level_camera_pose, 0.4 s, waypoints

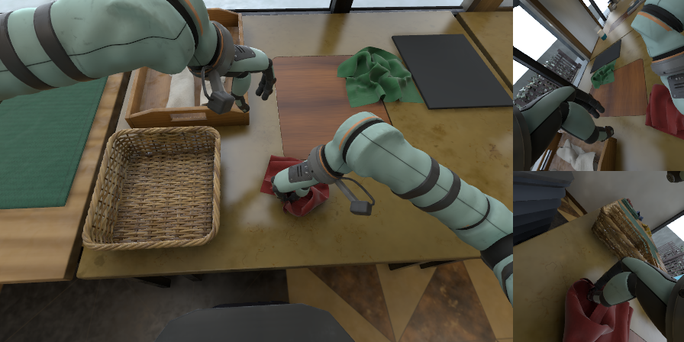R 67 470 196, 3 100 0, -100 3 5, 0, tips 12 31 105, 14 42 105, 5 38 53. L 0 311 309, 7 100 6, -73 9 -68, 27, tips 13 -20 104, 18 -59 105, 4 -59 105. Base. Head -3 46. Camera 484, 1 88 48, 100 -1 0
R517617299503600500400503505000t500500500i500500500m500500500 L500578327507600506427509432027t500500500i500500500m500500500 B500500500 E500500

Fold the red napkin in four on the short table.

R517615299503600500400503505000t502516494i503485493 L500578327506600506427509432027i500499500
